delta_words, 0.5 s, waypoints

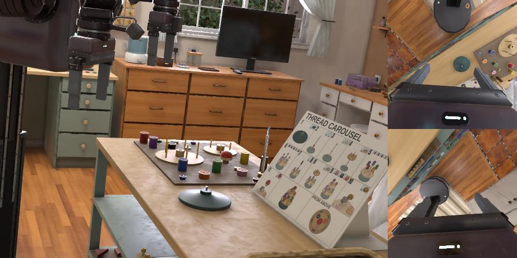R -182 209 1093, -1 100 2, -27 2 -96, 110. L -68 155 1455, 0 100 1, 28 -1 96, 110. Base. Camera 542, 3 22 98, 99 -13 0

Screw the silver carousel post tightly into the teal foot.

R right 6 up 7 away 2 tipnear 1 cw 1 L right 9 down 1 away 7 tipleft 1 B509502476
